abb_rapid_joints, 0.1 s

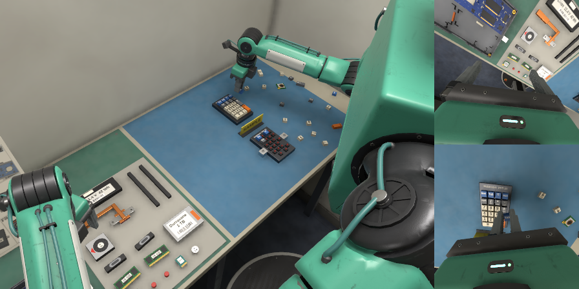R joints 1 35 3 92 34 -89 7, 488 -505 91, 9 -2 -100, -14 -99 1, 14. L joints 46 50 -52 103 64 -97 42, 560 309 257, 0 0 -100, 0 -100 0, 110. Torso joints 871. Base. Camera 214 486 943, 21 -62 -76, -92 -39 6
T_ROB_R: MoveAbsJ [1.1,35.4,2.9,92.3,34.5,-89.1,6.8], vmax, fine, tool0;
T_ROB_R: g_MoveTo 14.4;
T_ROB_L: MoveAbsJ [45.6,49.6,-51.9,103.0,63.9,-96.9,42.3], vmax, fine, tool0;
T_ROB_L: g_MoveTo 110.0;
Set_torso [871.3];
Set_base [0.0,0.0,0.0];

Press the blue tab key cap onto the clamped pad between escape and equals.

T_ROB_R: MoveAbsJ [-6.0,31.9,5.0,101.8,31.3,-91.7,14.3], vmax, fine, tool0;
T_ROB_R: g_MoveTo 0.0;
T_ROB_L: MoveAbsJ [45.6,49.6,-51.9,103.0,63.9,-97.0,42.3], vmax, fine, tool0;
Set_base [0.2,0.0,0.0];
